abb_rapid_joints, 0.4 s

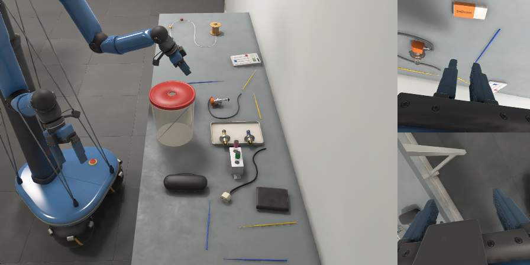R joints 30 0 124 0 -99 65, 439 -423 138, 37 -21 -91, -92 5 -38, 94. L joints -4 19 94 -17 -88 29, 635 248 125, 43 27 -86, -49 87 3, 24. Torso joints 693. Base. Camera 1133 -1216 1096, -22 72 -66, 96 29 0
T_ROB_R: MoveAbsJ [30.1,0.0,124.0,0.0,-99.0,65.2], vmax, fine, tool0;
T_ROB_R: g_MoveTo 94.0;
T_ROB_L: MoveAbsJ [-3.6,19.2,94.1,-17.3,-87.9,29.4], vmax, fine, tool0;
T_ROB_L: g_MoveTo 23.9;
Set_torso [692.6];
Set_base [0.0,0.0,0.0];

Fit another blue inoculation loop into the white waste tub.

T_ROB_R: MoveAbsJ [30.1,0.0,124.0,0.0,-98.9,65.2], vmax, fine, tool0;
T_ROB_L: MoveAbsJ [7.6,16.1,89.3,-6.1,-80.7,15.8], vmax, fine, tool0;
